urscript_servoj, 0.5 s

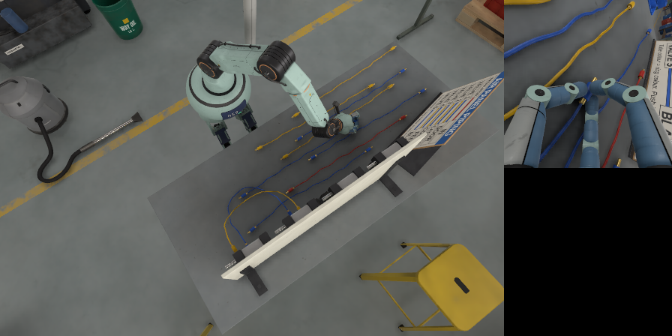R joints -21 45 94 -98 -48 102, 461 402 863, -3 81 -58, 86 31 40, 8, tips 0 -9 143, 10 5 144, -10 12 145. Torso joints 243. Base. Camera 844 -285 2083, -35 13 -93, 54 84 -8
servoj([-0.3728, 0.7779, 1.6471, -1.7191, -0.8341, 1.7845])
rq_move(240)
set_thumb([0.000, -0.009, 0.143])
set_index([0.010, 0.005, 0.144])
set_middle([-0.010, 0.012, 0.145])
set_torso([0.243])
set_base([0.000, 0.000, 0.0000])

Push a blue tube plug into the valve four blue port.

servoj([-0.3745, 0.7772, 1.6467, -1.7247, -0.8278, 1.7911])
rq_move(255)
set_thumb([0.000, -0.009, 0.142])
set_index([0.005, 0.002, 0.141])
set_middle([-0.004, 0.002, 0.141])
set_base([0.000, 0.000, -0.0002])
